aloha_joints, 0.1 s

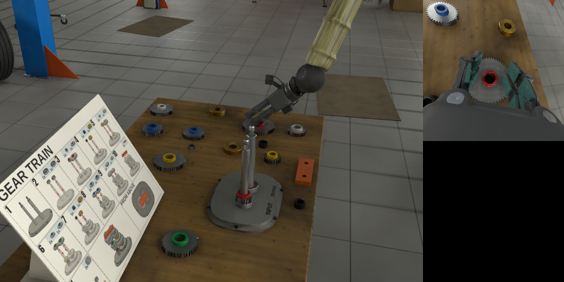R joints 150 31 -5 128 -139 -42 -41, 684 -484 49, 58 -42 -70, -59 -81 -1, 55. Torso joints 510. Base. Camera 885 859 688, -3 -88 -48, -100 3 1
[2.619, 0.544, -0.087, 2.227, -2.420, -0.738, -0.717, 0.49, 0.510, 0.000, 0.000, 0.000]

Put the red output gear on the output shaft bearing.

[2.604, 0.554, -0.081, 2.226, -2.436, -0.749, -0.707, 0.49, 0.510, 0.000, 0.000, 0.000]
